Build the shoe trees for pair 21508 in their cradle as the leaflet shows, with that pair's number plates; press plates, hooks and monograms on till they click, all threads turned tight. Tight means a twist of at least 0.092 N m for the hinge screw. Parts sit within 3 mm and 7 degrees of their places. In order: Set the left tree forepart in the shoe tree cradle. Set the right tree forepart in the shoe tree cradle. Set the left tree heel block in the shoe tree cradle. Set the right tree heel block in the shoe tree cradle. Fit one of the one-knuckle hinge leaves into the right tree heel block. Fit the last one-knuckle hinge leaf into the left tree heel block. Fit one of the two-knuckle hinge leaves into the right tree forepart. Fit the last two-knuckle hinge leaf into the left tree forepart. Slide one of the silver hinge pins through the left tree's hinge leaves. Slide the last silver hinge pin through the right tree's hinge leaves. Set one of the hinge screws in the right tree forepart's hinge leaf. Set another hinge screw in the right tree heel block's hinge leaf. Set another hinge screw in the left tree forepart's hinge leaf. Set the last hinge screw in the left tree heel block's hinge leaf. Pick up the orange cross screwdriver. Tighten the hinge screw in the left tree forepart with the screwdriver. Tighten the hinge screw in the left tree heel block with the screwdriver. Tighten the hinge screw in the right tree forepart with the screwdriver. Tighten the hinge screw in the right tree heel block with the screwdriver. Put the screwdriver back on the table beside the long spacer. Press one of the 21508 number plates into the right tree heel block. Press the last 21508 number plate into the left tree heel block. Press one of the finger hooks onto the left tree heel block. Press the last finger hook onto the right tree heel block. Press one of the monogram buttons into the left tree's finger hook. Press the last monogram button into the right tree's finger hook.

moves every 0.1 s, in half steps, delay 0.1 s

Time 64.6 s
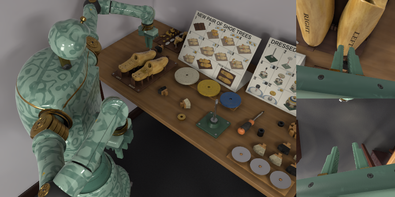C545 R466719402500600499533500594030e431681341 L484760617499600499421500561011e415688608

L519544599501494499500
L518544594501494499495
L514542584503494500500
L511534566503496500500
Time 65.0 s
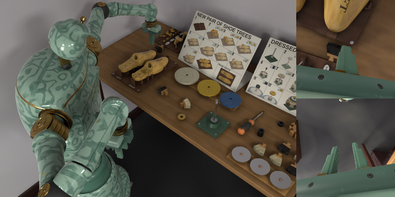C545 R466719402500600499533500594030e431681341 L488769638499600498418501557000e425696609

L507520537
L502506511
hold
hold
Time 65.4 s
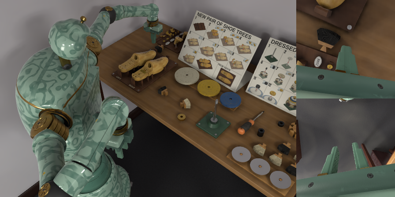C545 R466719402500600499533500594030e431681341 L490773647499600499417500556000e432701608

hold
hold
B502505500
B506516500
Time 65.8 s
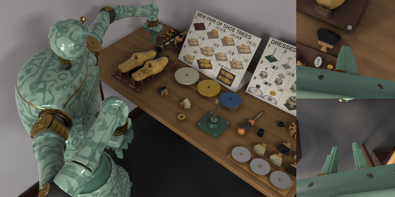C545 R466719402500600499533501594030e431681341 L490773647499600499417500556000e432701608

B512531500
B516542500
B518548500
B518547501
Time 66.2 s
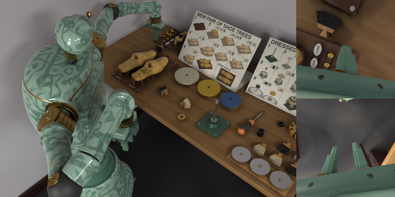C545 R471719413500600500533500594030e437681351 L495773658499600500417500556000e438701619

B515540501
B510527500
B505512500
hold
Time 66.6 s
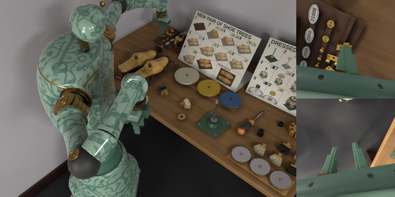C545 R480719429500600499533501594030e445681367 L504774674499600499417500556000e446701635

hold
hold
hold
hold
